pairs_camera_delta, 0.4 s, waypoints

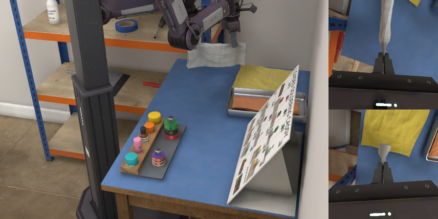R 290 -272 1942, 15 83 53, 1 53 -84, 2. L 123 -265 1943, 15 83 53, 2 54 -84, 2. Base. Camera 1755, -4 -84 -54

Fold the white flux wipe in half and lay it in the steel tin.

R: position x=+0 y=+0 z=+0 grip=+1 | L: position x=+0 y=+0 z=+1 grip=+1 | base forward=+0 left=+0 turn_left=+0.0
